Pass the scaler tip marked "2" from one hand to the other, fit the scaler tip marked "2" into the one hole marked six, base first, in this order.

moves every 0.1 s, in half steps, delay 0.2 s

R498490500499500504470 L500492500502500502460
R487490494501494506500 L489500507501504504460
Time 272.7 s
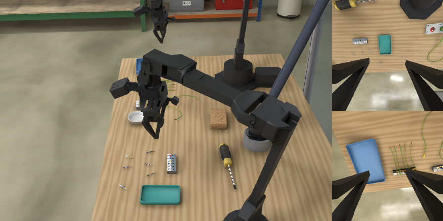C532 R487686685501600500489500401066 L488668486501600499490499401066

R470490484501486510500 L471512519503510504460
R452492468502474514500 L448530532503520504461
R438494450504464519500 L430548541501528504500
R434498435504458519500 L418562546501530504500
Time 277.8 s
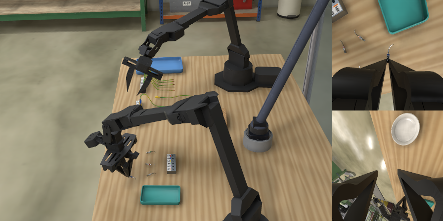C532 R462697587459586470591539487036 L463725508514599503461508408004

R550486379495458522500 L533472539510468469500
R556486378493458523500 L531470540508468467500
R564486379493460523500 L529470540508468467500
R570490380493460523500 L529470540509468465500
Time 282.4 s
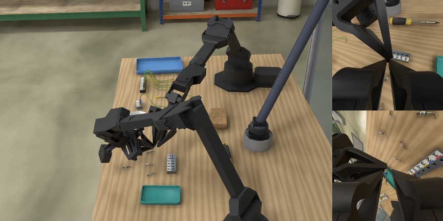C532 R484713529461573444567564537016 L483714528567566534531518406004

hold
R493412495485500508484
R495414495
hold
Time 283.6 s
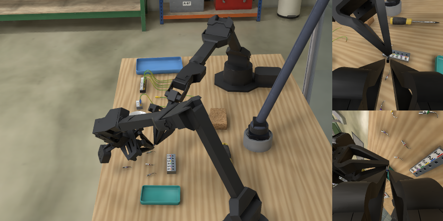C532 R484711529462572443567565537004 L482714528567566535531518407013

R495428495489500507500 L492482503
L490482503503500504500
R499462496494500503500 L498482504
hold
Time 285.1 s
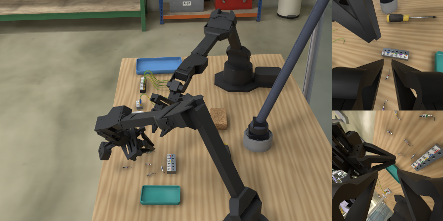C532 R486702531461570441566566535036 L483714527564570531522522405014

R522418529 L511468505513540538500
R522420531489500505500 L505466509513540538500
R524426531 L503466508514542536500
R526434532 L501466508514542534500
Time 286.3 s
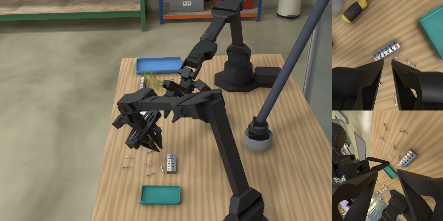C532 R496699546461570440566566535036 L487716527540591504447527419014

R524454533 L503474506512544530500
R524454533 L503472506512544530500
R524456533 L501474506512544530500
R524458533 L501476506512544530500
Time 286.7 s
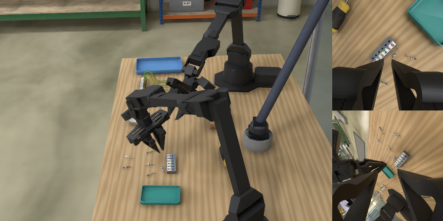C532 R499699551462570440567566534036 L488716527529596498427521435014

R524460531492498503500 L501476506512544530500
R524462529 L501478506512544530500
R524464529 L501478508512544530500
R522464529 L499482508512544530500
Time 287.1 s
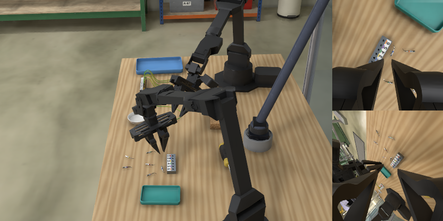C532 R502700557462571440567566535036 L488717527516599496412512455014

R521464527 L499490508511542528500
R519464525 L499500506511536526500
R518464520 L499514504506524517500
R514462514 L502524502503514508500
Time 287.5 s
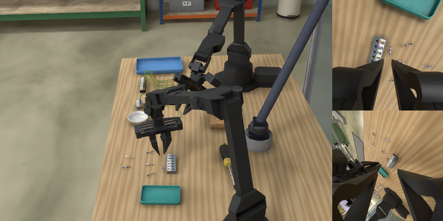C532 R505701562463571440567565535036 L488720528503600496403502477014

R511462507 L502518502
hold
hold
hold
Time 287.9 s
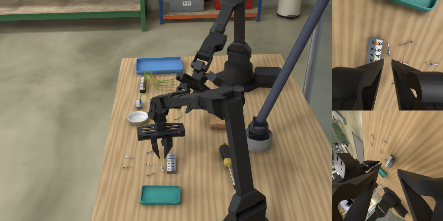C532 R507702564462571440567565535036 L488724528498600498401497484014

hold
L500514500502500500500
L498528500502498498500
L498540502
L496546503500496498500
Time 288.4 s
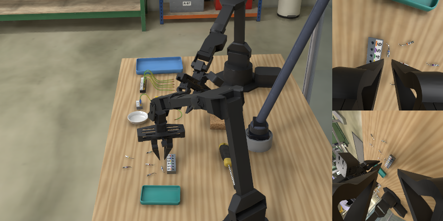C532 R507702564462571440567565535036 L488724528498600498401497485014

L497540506
L501532506500498498500
L503520506
L503512504
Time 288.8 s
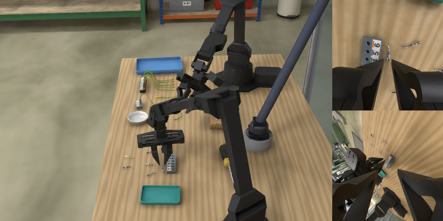C532 R507702564462571440567565535036 L488731528499600498401499484014

hold
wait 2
R502464498492498503500 L501502504502500500486
R502468498 L501496506504500502500
L501494506
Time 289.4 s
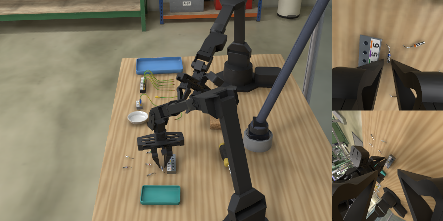C532 R507702564462571440567565535036 L488733528499600498401499483014

hold
L503488506504500501500
L503480506506500503500
L506466501504496501500
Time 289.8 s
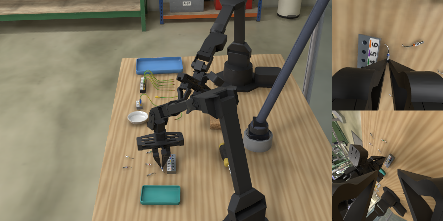C532 R508702564463571439567565535036 L488733529499600498401498483004

L509450493504492499500
L509434493505480495500
R498468502494500503500 L502426496505468491500
R498478502496500501500 L498440498504460484500
R498486500498502502500 L496456501502456482500
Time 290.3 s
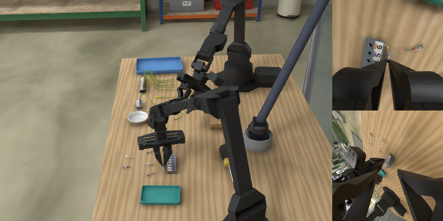C532 R508702564463571439567565535036 L490730527502600497403501478004

R491484489 L496462503502454482500
R483480476 L496468503500454482500
R475478460498500502500 L496474501501454480500
R470480454 L494478501501454480500
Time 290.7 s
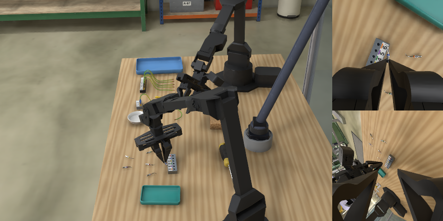C532 R507702564463571440567565535036 L490726526514599497411511455004

R466480451498502500500 L492480501501454480500
R466480449498502500500 L492478503499454480500
R466480449 L494478503499456480500
R468480448 L493478505499456478500
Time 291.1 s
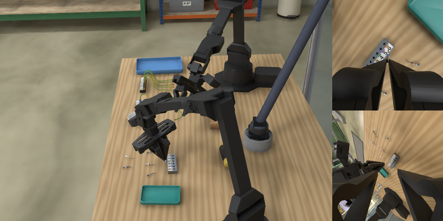C532 R503701558463571440568565535036 L490724525525597500427519435004

R468480450 L493478507499456478500
R470482450 L493478509497456477500
R470482450498500500500 L491476509497458475500
R470484450 L491476509497458475500
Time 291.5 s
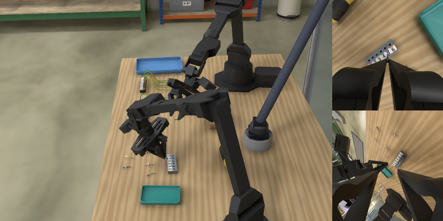C532 R499700551463572441568564536036 L490722525536593505447525419004

R470486450 L489476509497458475500
R468490452 L487476508497458473500
R470492454498500502500 L487476508497460473500
R471494458 L485476508498460471500
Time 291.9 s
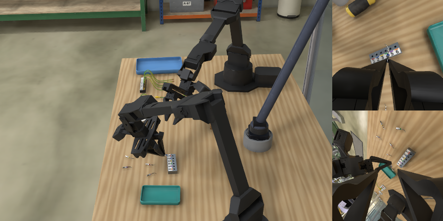C532 R495701543464572441568563536036 L490720526547588511471527408004

R474494464 L483478510496460471500
R480496469 L481476510496460471500
R483494476 L479476509496462471500
R485494478 L479476507496462469500
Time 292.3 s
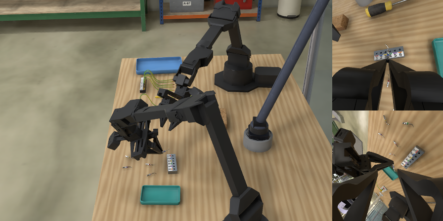C532 R492703538464573442568563537036 L488718526557580519496526404004

R486490480 L479476507498464471500
R488488482 L479478507497468473500
R490484485 L481480506499474478500
R491482489 L483482506500482484500
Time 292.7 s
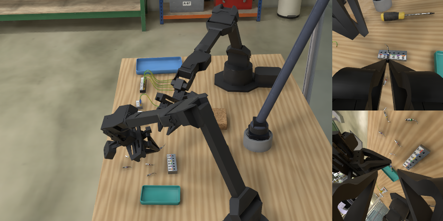C532 R490705535464573442568563537036 L486716527565571529520521404004

R493482491 L487484504501488490500
R495480493494500501500
hold
hold
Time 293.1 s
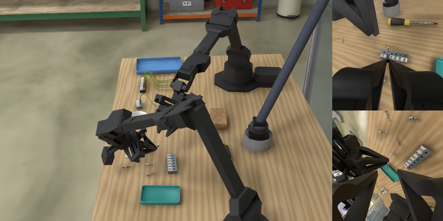C532 R490705534464573442568563537036 L485715527568565534531517406004

hold
R489488489496500499480
R486498482498500498500
R481508475
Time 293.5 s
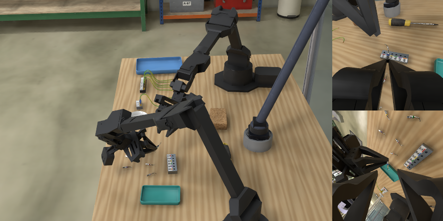C532 R490705534465573441569563537035 L485715527568565534531516406004

R479510471
R479508471
R483504474
R487498478
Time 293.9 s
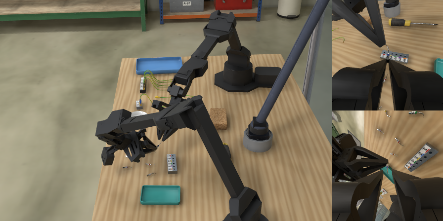C532 R488709531466574442570561537016 L485715527568565534531516406004

R488492482
hold
R493482491
hold
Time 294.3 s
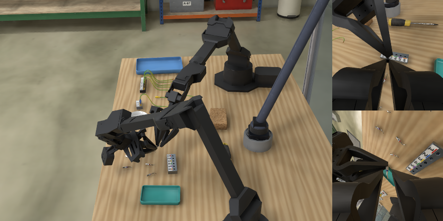C532 R487712528466574442570561537016 L485715527568565534531516406004

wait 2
R495478493496500501484
hold
R495478495
hold
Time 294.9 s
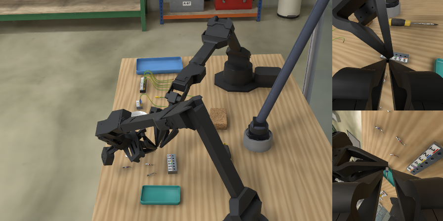C532 R486713528466574442570561537016 L485715527568565534531517406004

hold
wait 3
R495472495 L494486503504500502522
R495468495494500503500 L494484503
R495466495
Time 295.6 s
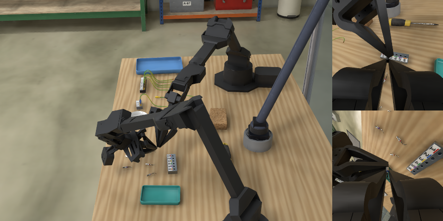C532 R486713528466574442570561537004 L485715527568565534531517406004

hold
L492484503
L488484502503498504500
R494468497 L484484500
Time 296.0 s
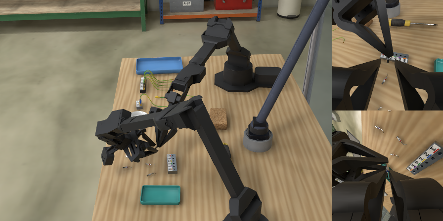C532 R486712528466574442570561538004 L485715527568564534531516406026

R495472495494502501500 L482482498501498504500
R501478492493506495500 L480480495
R507484489492512485500 L481476493502500502500
R514488486489520476500 L481466492505500505500
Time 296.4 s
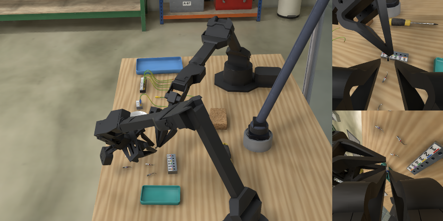C532 R486712528466574442570561537004 L483714527568565534532517407026

R516492482486526470500 L483458490507500507500
R521492480484530466500 L488466482
R521492478484532464500 L495474477505500509500
R521490478486532464500 L502480472
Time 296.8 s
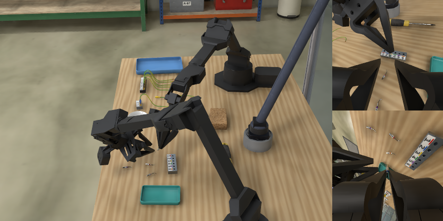C532 R488714527470576442581552526004 L482713525568565535532517407026

R521490478486532464500 L506484470
R521490476486532464500 L508484471
R521490476486532464500 L508484473505498507500
R523490477488532464500 L510486473
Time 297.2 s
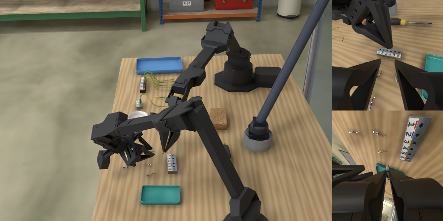C532 R491716525475578443593535507004 L482714521568565534531517406026

R523490477488532464500 L512490471
R523492479490532464500 L514492470505500507500
R523498479490532466500 L514492470
R518506486493530473500 L514494470
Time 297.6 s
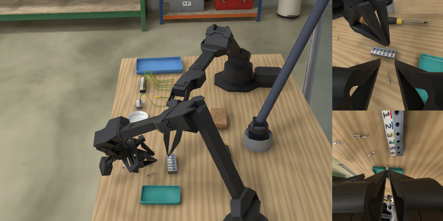C532 R494718522481580444598515488004 L485717517568564535532517407026

R513514492496528481500 L512494471
R506510497497522492500 L511492473
R504506497498516498500 L509488477
R504502499498510500500 L507486481
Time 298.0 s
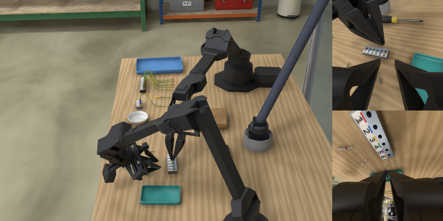C532 R497722521484582445596499471004 L488719512568564535531517407026

R502498496498506502500 L504484484
hold
hold
hold
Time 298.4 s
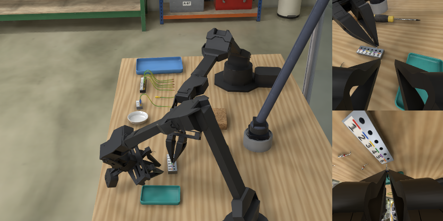C532 R497724522482583447594499465004 L489721509568564535531517407026

R502490496
hold
hold
R505490495498502500500
R505494495
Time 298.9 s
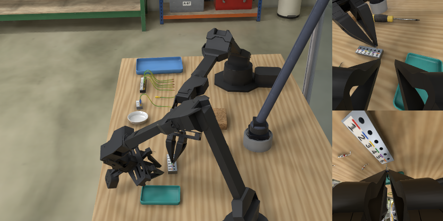C532 R497724522481582447594499465004 L490721508568564535531517407026

R505496495498504500500
R505496495
R504498497498506502500
R502502496498508502500
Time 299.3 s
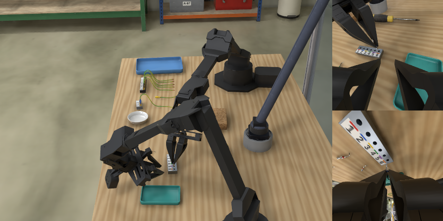C532 R497725522481583447593498464004 L490721508568564535531517407026

R502504496498508502500
R502502496498508502500
R502502496498506502500
R502498496498506502500
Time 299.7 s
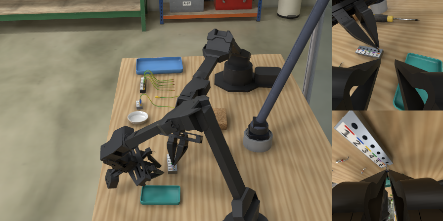C532 R497727522479583448592498460004 L490721508568564535531517407026

R502500496498506502500
R502502496498508502500 L494478501
R502506498500508502500
R502502498498508502500
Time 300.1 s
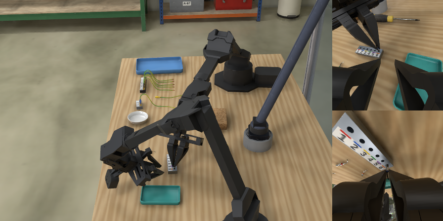C532 R497728522477583449590499457004 L490721508568564535531517407026

R501488496
R501476494496504501500
R503474494496502501500
hold
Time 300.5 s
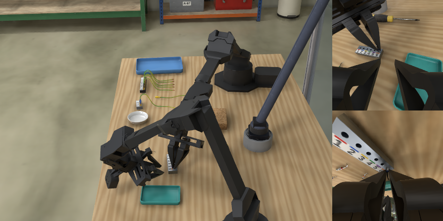C532 R497730522474583450588499453004 L490721508568564535531517407026

hold
R501470494496500503522 L494480501503500506500
R501466492
hold
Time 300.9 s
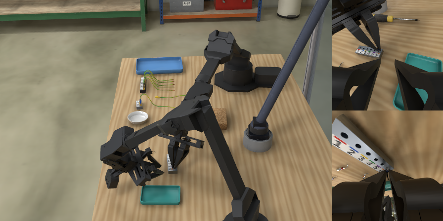C532 R497730522474583450588499452004 L490721508568564535531517407026

R501462492494500503500
R499448490492500503500 L488472502
R500430488487500504500 L480466501505498509500
R500410484485498504500 L476458499
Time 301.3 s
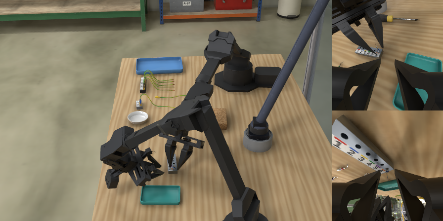C532 R498730522474583450588499452026 L490721508568564534531517406026

R502392482 L472454496
R502376484483496506500 L474450495
R502364488483498506500 L477450493
R504362502485498506500 L477448493
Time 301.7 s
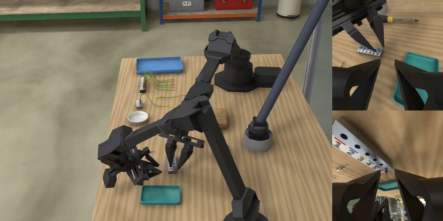C532 R498729522475583450588498452026 L488719507568564535532517407026

R509368521489500505500 L477448493
R514372534 L477448493
R518376537 L477450493
R514382530 L478454495
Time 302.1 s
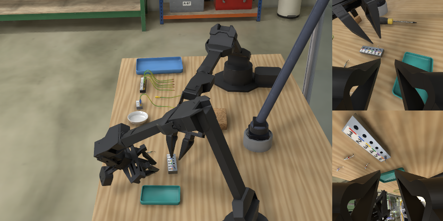C532 R499720523475582449588498453026 L486716506568564535532517407026

R511394524 L480458497
R506408513
R503422506
hold
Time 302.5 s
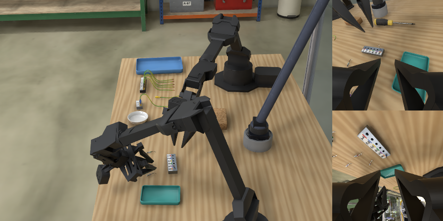C532 R502712528475582449588498453026 L484713505568564535532517407026

hold
hold
hold
hold
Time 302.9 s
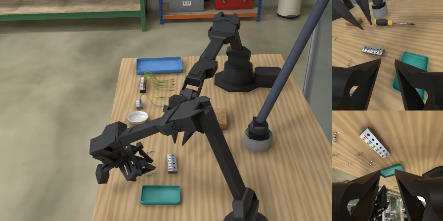C532 R502711529475582449588498453026 L484713505568564535532517407026

hold
hold
hold
hold
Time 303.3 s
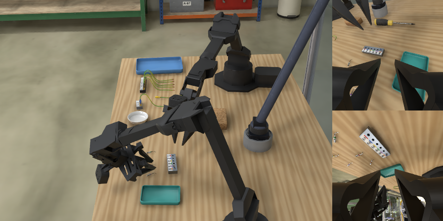C532 R502711529475582449588498453026 L484713505568564535532517407026

hold
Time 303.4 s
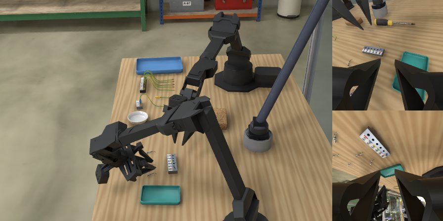C532 R502711529475582449588498453026 L484713505568564535532517407026

hold
L492470503503500508500
done
